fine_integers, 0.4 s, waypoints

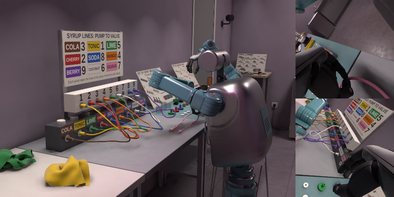R 426 -372 288, 8 17 -98, 58 79 19, 25, tips 15 27 124, 24 67 126, 7 67 125. L 321 -162 43, 8 -6 -100, 33 94 -2, 0, tips 17 -38 108, 19 -53 109, 6 -45 63. Base. Camera -346 1809 520, 45 -88 -18, -89 -46 0
42613,-37169,28788,9555,29536,2965,2471,1547,2719,12434,2410,6693,12553,664,6686,12512,32095,-16235,4280,5159,30076,-622,0,1732,-3771,10769,1901,-5319,10870,610,-4474,6297,0,0,0

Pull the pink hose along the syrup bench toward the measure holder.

42635,-37147,28806,9556,29536,2969,2464,1535,2731,12433,2410,6699,12551,661,6683,12508,32076,-16245,4292,5158,30074,-620,6189,1555,259,12458,2127,-9830,12582,548,-7918,12025,0,0,0
